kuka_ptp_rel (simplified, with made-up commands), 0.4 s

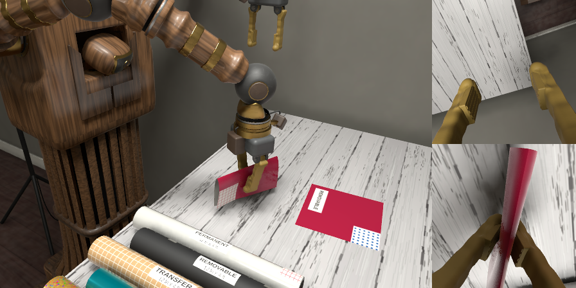R joints 112 -11 29 61 -28 -56 -25, 554 -14 47, 0 0 -100, 89 -45 0, 2. L joints 164 18 11 108 -24 -60 107, 421 265 262, 0 0 -100, -100 0 0, 55. Torso joints 345. Camera 825 -516 451, -50 72 -48, 81 58 1

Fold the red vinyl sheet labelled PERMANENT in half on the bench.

R: PTP_REL {A1 0.13, A2 0.00, A3 0.01, A4 0.12, A5 0.05, A6 0.00, A7 0.03}
R: GRIP(3.3)
